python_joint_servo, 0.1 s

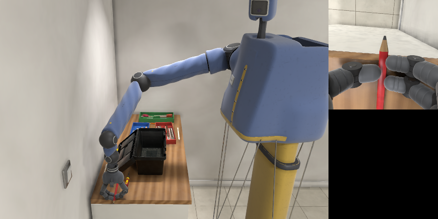R joints 75 12 -109 73 -64 -8 159, 789 22 4, 0 1 -100, 99 -12 0, 4, tips 0 -15 158, 15 12 160, -15 12 160. Torso joints 905. Base. Camera 718 1294 1061, -14 -91 -39, -99 15 1
arm.servo_j([1.307, 0.210, -1.908, 1.279, -1.115, -0.142, 2.776])
arm.gripper.move(0.004)
arm.move_thumb(0.000, -0.015, 0.158)
arm.move_index(0.015, 0.012, 0.160)
arm.move_middle(-0.015, 0.012, 0.160)
torso.move(0.905)
base.move(0.000, 0.000, 0.000)

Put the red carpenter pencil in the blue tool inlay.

arm.servo_j([1.307, 0.171, -1.909, 1.245, -1.119, -0.135, 2.784])
arm.gripper.move(0.000)
arm.move_thumb(0.000, -0.010, 0.156)
arm.move_index(0.015, 0.008, 0.159)
arm.move_middle(-0.015, 0.008, 0.159)
